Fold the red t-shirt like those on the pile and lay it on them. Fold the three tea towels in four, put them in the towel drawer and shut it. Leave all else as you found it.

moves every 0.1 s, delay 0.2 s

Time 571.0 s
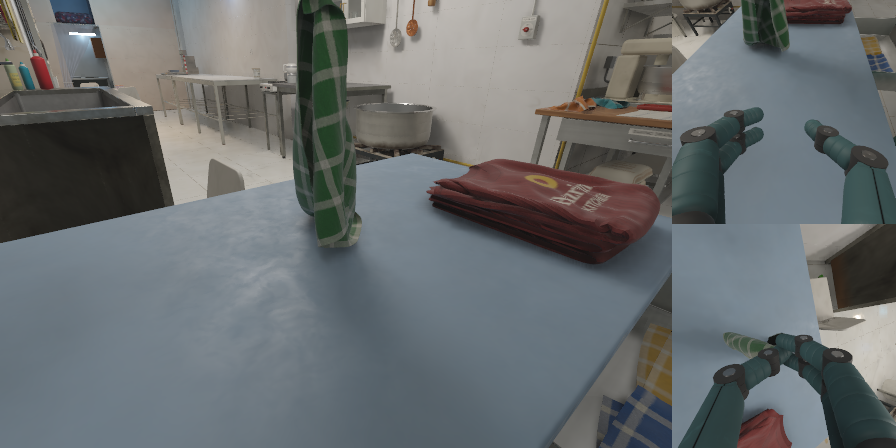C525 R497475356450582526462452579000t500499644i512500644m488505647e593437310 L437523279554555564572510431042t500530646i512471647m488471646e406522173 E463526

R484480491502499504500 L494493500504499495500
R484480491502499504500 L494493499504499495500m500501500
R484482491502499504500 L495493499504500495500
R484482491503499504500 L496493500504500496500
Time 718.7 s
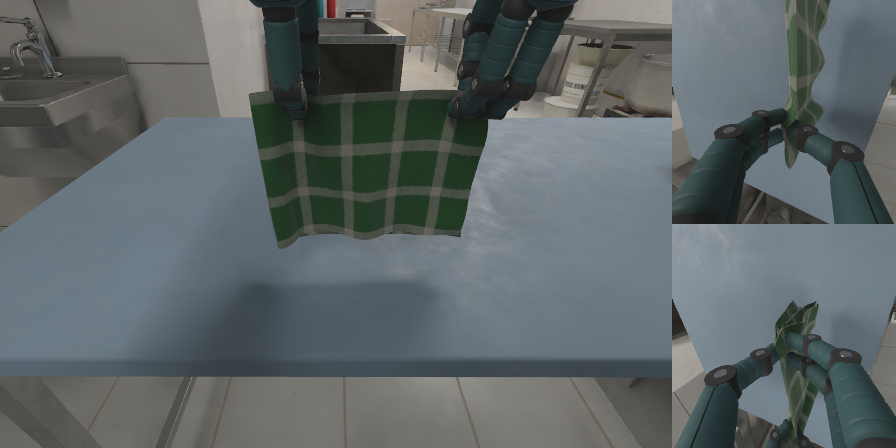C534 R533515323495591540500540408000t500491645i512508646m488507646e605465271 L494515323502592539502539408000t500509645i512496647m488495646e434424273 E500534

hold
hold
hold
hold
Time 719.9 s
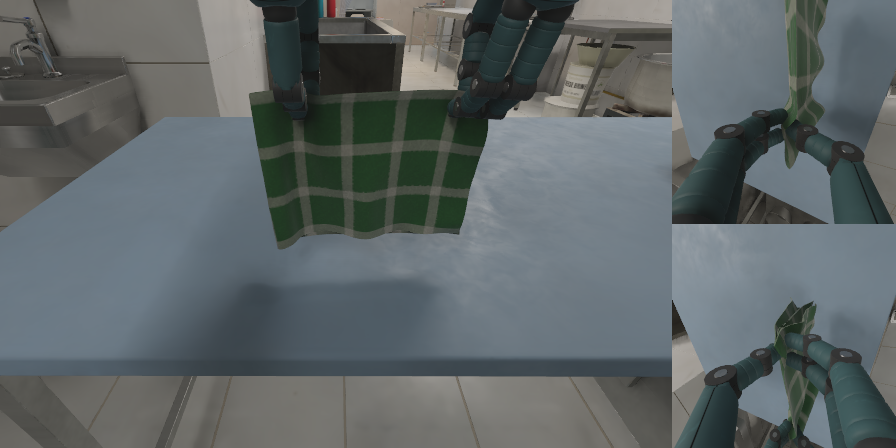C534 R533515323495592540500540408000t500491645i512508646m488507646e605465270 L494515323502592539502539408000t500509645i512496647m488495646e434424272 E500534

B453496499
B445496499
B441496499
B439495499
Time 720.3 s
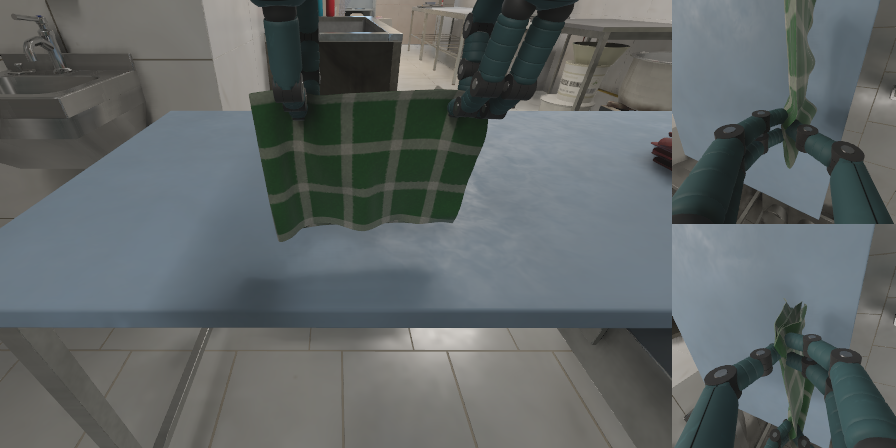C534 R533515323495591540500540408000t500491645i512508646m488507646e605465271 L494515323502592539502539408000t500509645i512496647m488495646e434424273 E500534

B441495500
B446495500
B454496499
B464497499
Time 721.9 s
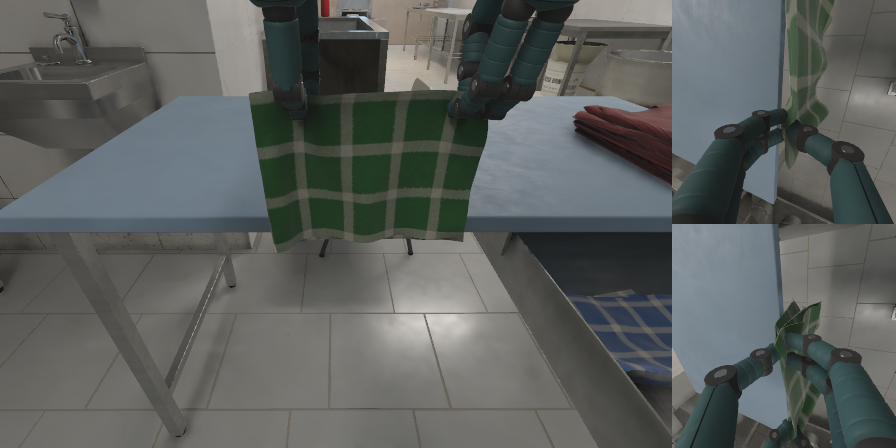C534 R533515323495591540500540408000t500491645i512508646m488507646e604466270 L494515323502592539502539408000t500509645i512496647m488495646e434424273 E500534

B500477500
B500475500
B500473500
B500471500
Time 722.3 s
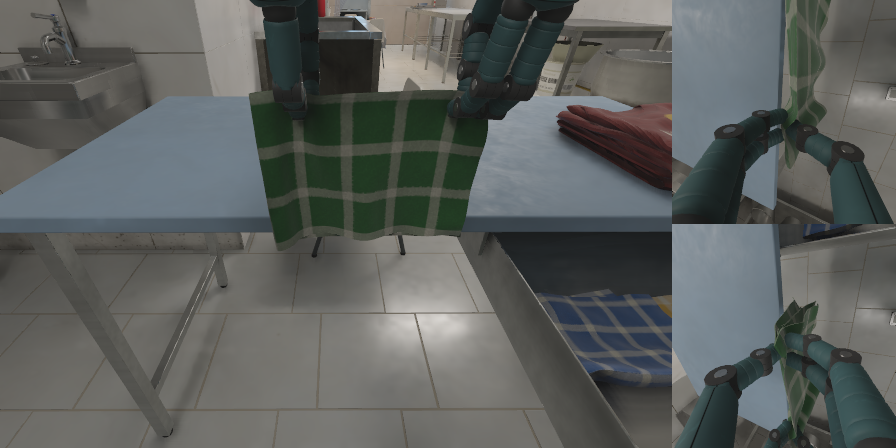C534 R533515323495591540500540408000t500491645i512508646m488507646e604466271 L494515323502592539502539408000t500509645i512496647m488495646e433424273 E500534

B501469500
B501467500
B500466500
B500466500
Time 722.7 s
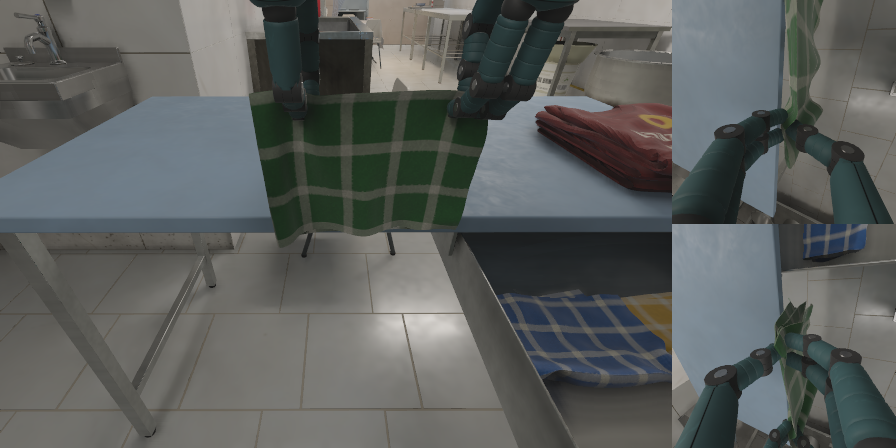C534 R533515323495591540500540408000t500491645i512508646m488507646e603466271 L494515323502592539502539408000t500509645i512496647m488495646e432424273 E500534

B500464500
B500463500
L500501500 B500462500
B501462500
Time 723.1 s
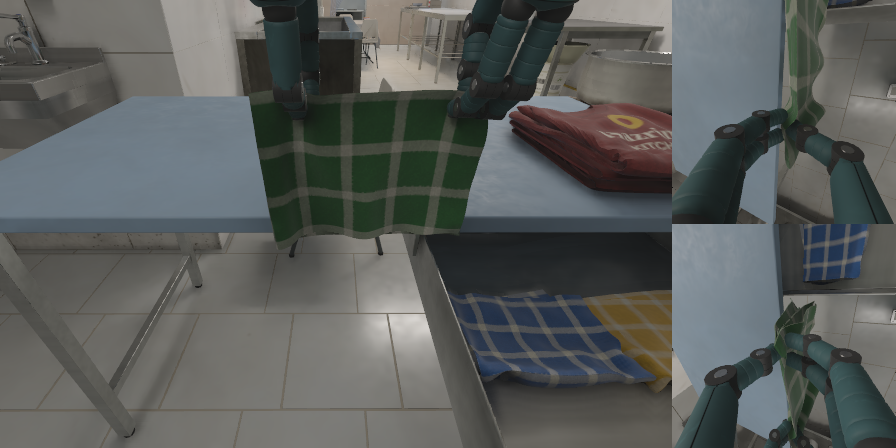C534 R533515323495591540500540408000t500491645i512508646m488507646e603466271 L494515323502592539502539408000t500509645i512496647m488495646e432424273 E500534

B501461500
B500461499
B500460499
B500461500
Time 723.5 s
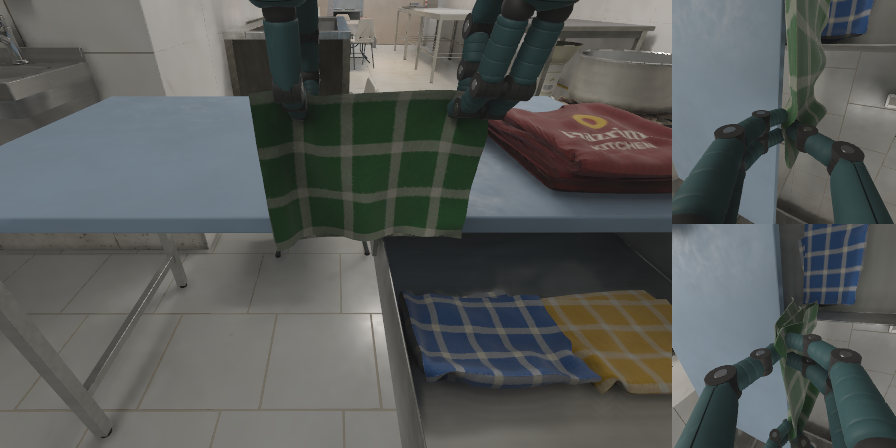C534 R533515323495591540500540408000t500491645i512508646m488507646e603465270 L494515323502592539502539408000t500509645i512496647m488495646e432424273 E500534

B501460500
B501461500
B500462500
B500462500
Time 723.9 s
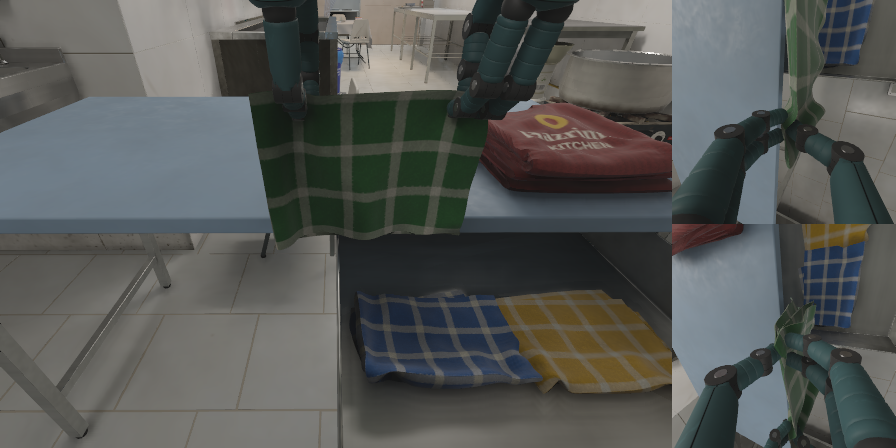C534 R533515323495591540500540408000t500491645i512508646m488507646e603466271 L494515323502592539502539408000t500509645i512496647m488495646e432424273 E500534

B500462500
B500463500
B501464500
B501465500
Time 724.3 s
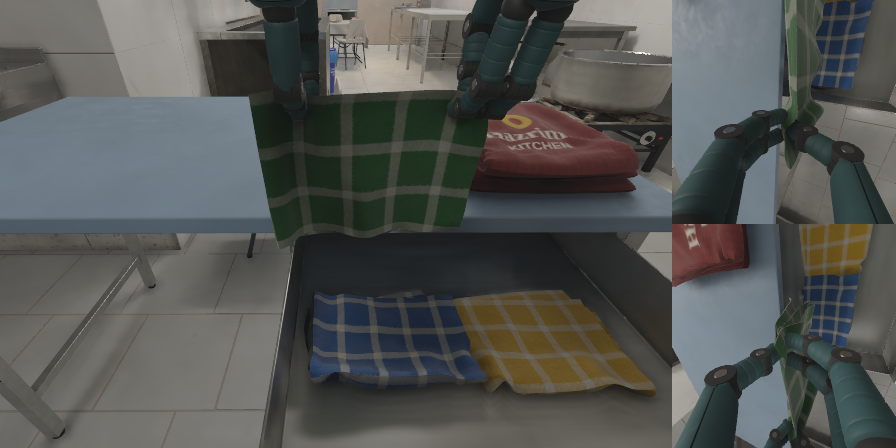C534 R533515323495591540500540408000t500491645i512508646m488507646e605466271 L494515323502592539502539408000t500509645i512496647m488495646e434424273 E500534

B500467500
B500468500
B500469500
B500471500
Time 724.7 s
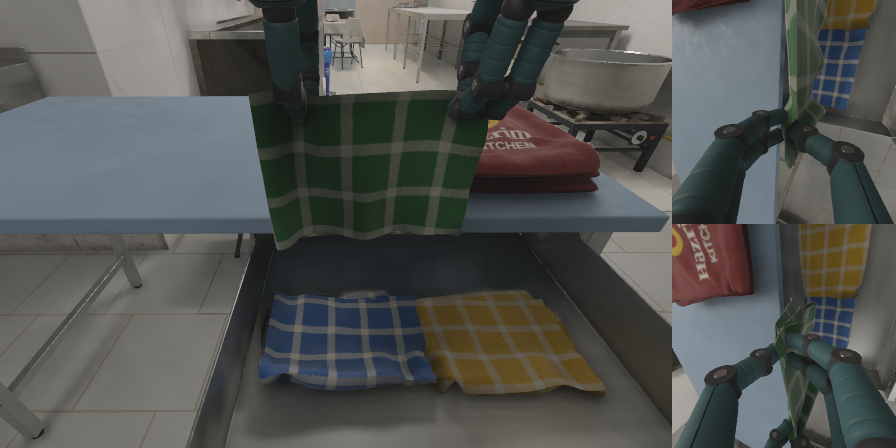C534 R533515323495591540500540408000t500491645i512508646m488507646e603465270 L494515323502592539502539408000t500509645i512496647m488495646e432424273 E500534

B500473500
B500475500
B501477500
B501479500
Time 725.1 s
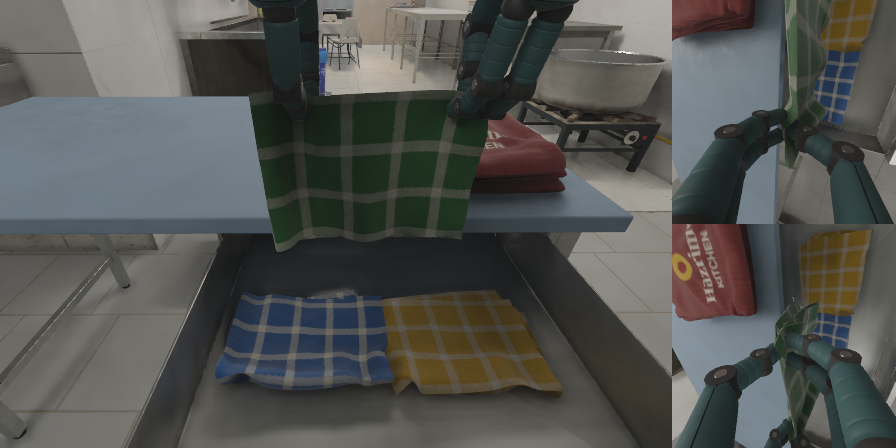C534 R533515323495591540500540408000t500491645i512508646m488507646e603466271 L494515323502592539502539408000t500509645i512496647m488495646e433424273 E500534

B500481500
B500483500
B500485500
B500488500
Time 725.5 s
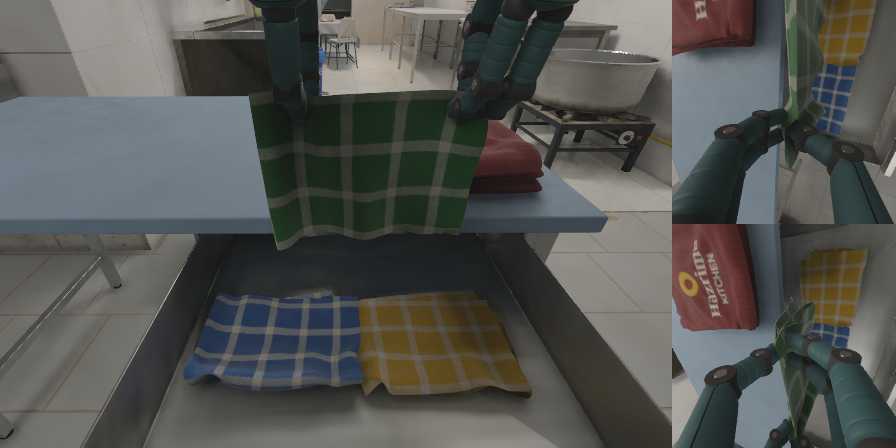C534 R533515323495591540500540408000t500491645i512508646m488507646e604465270 L494515323502592539502539408000t500509645i512496647m488495646e433424273 E500534

B500490500
R500500500 B500492500
B500495500
B500497500
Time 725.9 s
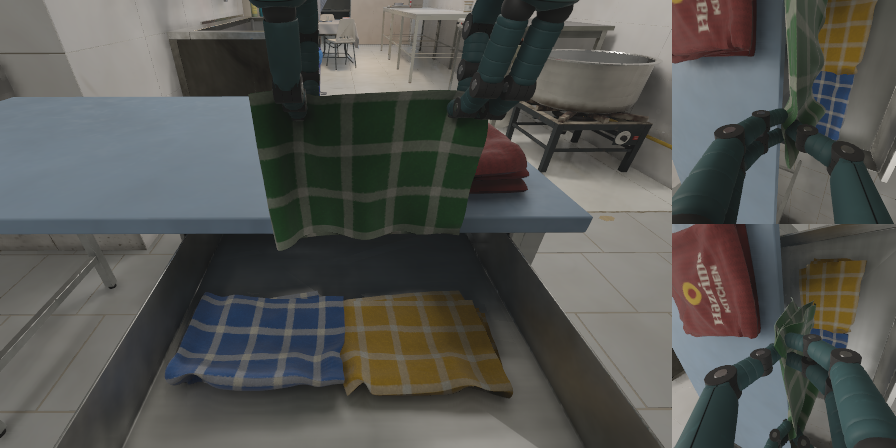C534 R533515323495591540500540408000t500491645i512508646m488507646e604466271 L494515323502592539502539408000t500509645i512496647m488495646e434424273 E500534

hold
hold
hold
R500500500500500500500 L500500500500500500500
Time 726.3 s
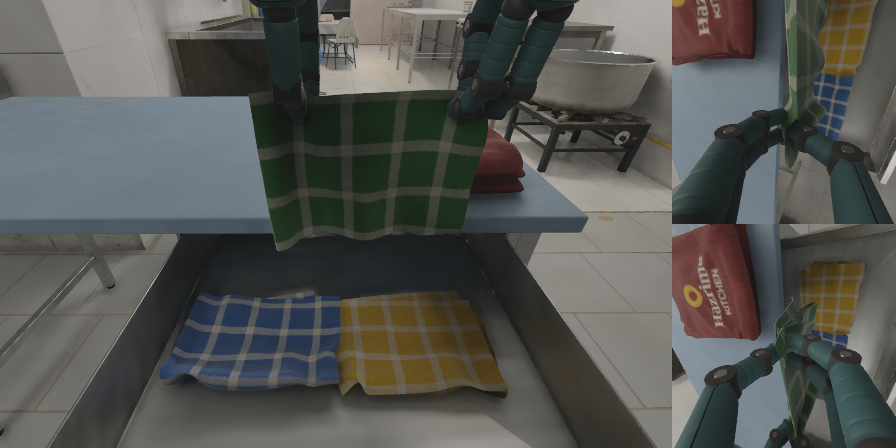C534 R533515323495591540500540408000t500491645i512508646m488507646e605466271 L494515323502592539502539408000t500509645i512496647m488495646e434424273 E500534

hold
hold
hold
hold
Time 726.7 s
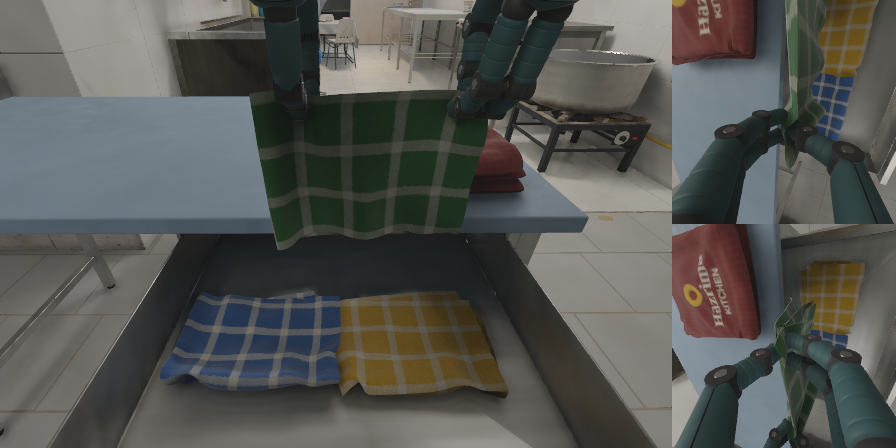C534 R533515323495591540500540408000t500491645i512508646m488507646e605466271 L494515323502592540502540408000t500509645i512496647m488495646e434424273 E500534

hold
E500512
E500532
E500547
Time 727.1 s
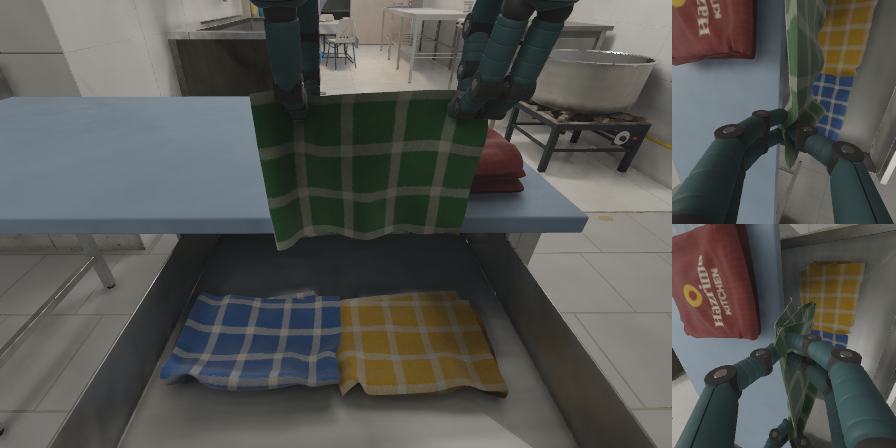C534 R533515323495591540500540408000t500491645i512508646m488507646e605465271 L494515323502592539502539408000t500509645i512496647m488495646e434424273 E500535

E500544
hold
hold
hold
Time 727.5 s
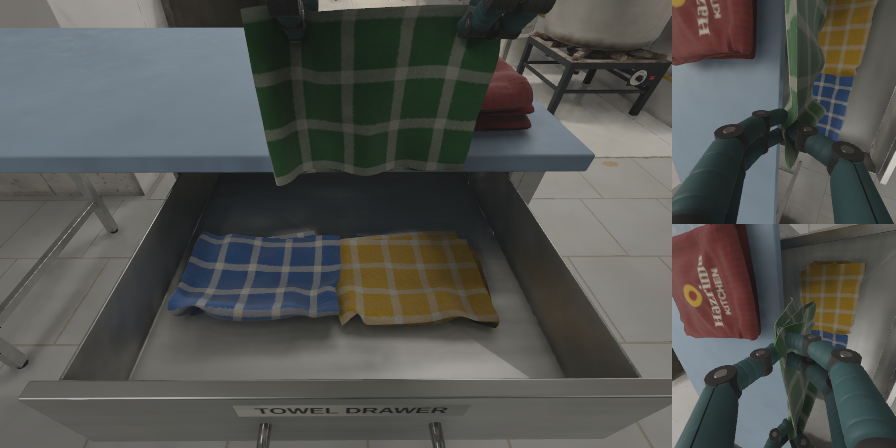C545 R533510325495591540500540408000t500491645i512508646m488507646e605461273 L494510325502592539502539408000t500509645i512496647m488495646e434420276 E500545

hold
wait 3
R509502503503500500500 L508502502503500500500
R517509505505500500500 L516509505505500500500
R522515506505500499500 L520515506505500500500
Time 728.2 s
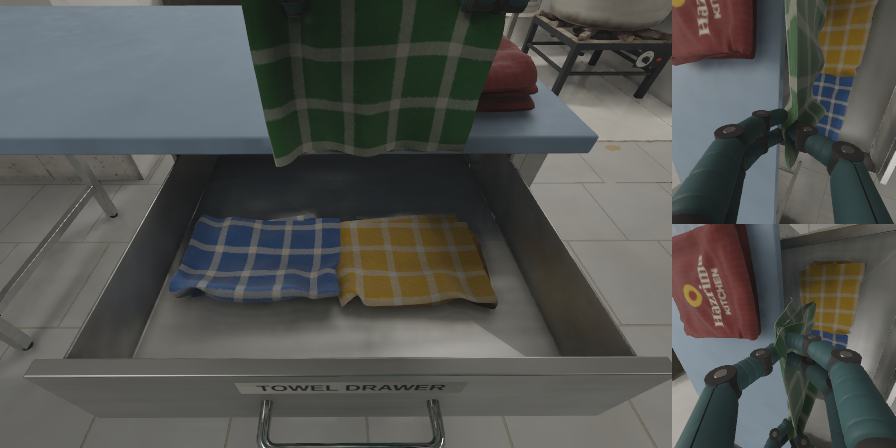C546 R533510325495591540500540408000t500491645i512508646m488507646e605460273 L494510326502592539502539408000t500509645i512496647m488495646e434419276 E500546

R521518506505500499500 L520518506505500500500
R520518507504500500500 L519519506506500500500
R520518507504500500500 L518519506505500499500
R521518506505501499500 L519518506505500499500e522513504
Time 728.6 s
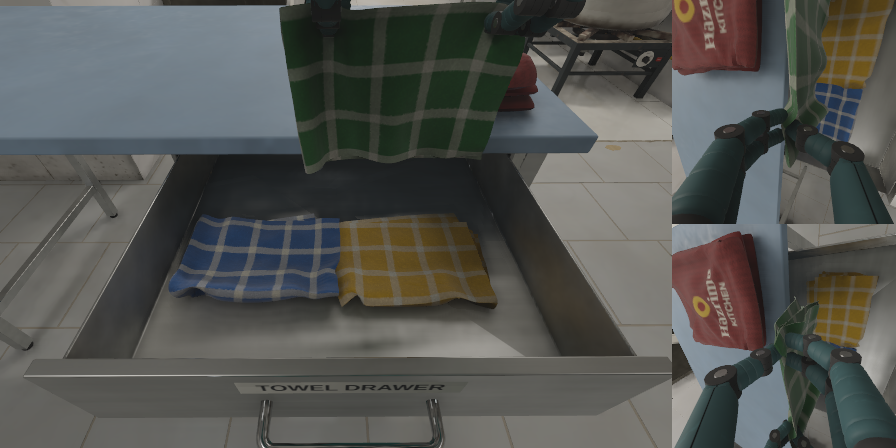C546 R542517328495588547500548412000t500491645i512508646m488507646e613464267 L503516328502588547502547412000t500509645i512496647m488495646e445425279 E500546

R519518506505501499500 L518519507505500500500e523514503
R512520508506500500500 L511521508506500500500e517516504
R504522511507500500500 L503523510507500500500e511517504
R500524511507500500500 L499524511508500500500
